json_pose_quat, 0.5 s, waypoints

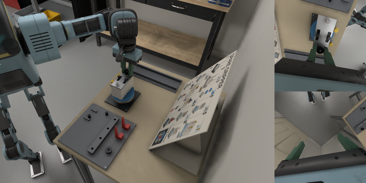R 429 -54 1186, 0 0 -100, 0 100 0, 110. L 328 531 986, 0 0 -100, -85 -53 0, 24. Base. Camera 904 254 1554, -59 34 -74, 47 88 3
{"right": {"position": [0.429, -0.054, 1.186], "rotation": [0.000, 0.000, 1.000, 0.001], "gripper": 0.110}, "left": {"position": [0.328, 0.531, 0.986], "rotation": [0.001, 0.874, -0.486, 0.001], "gripper": 0.024}, "base": [0.000, 0.000, 0.000]}

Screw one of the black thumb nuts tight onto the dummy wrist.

{"right": {"position": [0.428, -0.054, 1.186], "rotation": [0.001, 0.000, 1.000, -0.001]}, "left": {"rotation": [0.001, 0.749, -0.663, 0.001], "gripper": 0.014}}
